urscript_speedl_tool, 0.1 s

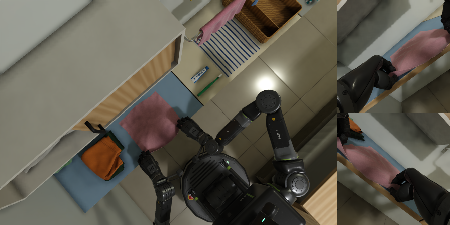R 68 1160 68, -32 91 26, -70 -41 58, 0, tips 16 45 121, 21 58 124, 4 59 124, -13 57 122, -28 59 109. L -101 1160 -79, -24 91 33, 52 41 -75, 0, tips 15 -45 120, 21 -56 123, 4 -56 123, -13 -56 122, -28 -58 109. Base. Camera 1179, 0 99 12, 100 0 0

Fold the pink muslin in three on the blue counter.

speedl(in_tool([0.002, 0.005, -0.005, 0.00, 0.00, 0.00]), a=5) # right
rq_move(255) # right
set_thumb([0.000, 0.000, 0.000]) # right
set_index([-0.008, -0.014, 0.001]) # right
set_middle([0.000, 0.000, 0.000]) # right
set_ring([0.000, -0.020, 0.000]) # right
set_little([0.000, 0.000, 0.000]) # right
speedl(in_tool([0.000, 0.000, 0.000, 0.00, 0.00, 0.00]), a=5) # left
rq_move(255) # left
set_thumb([0.005, -0.019, -0.015]) # left
set_index([0.005, 0.024, -0.006]) # left
set_middle([0.000, 0.000, 0.000]) # left
set_ring([0.000, 0.000, 0.000]) # left
set_little([0.000, 0.000, 0.000]) # left
set_base([0.000, 0.000, 0.00])
